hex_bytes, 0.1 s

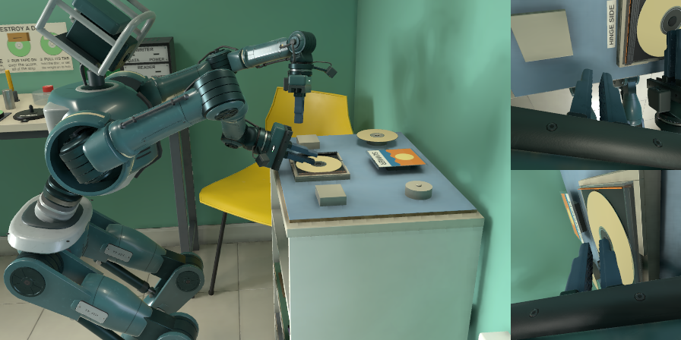R 127 489 1280, 93 36 4, -36 93 -1, 10. L 106 428 1424, -7 98 -21, -24 -22 -94, 10. Base. Camera 537, -1 38 93, 100 4 0

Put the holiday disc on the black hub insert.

82479182F82677D7D6E8B800800800800800800E88800800800
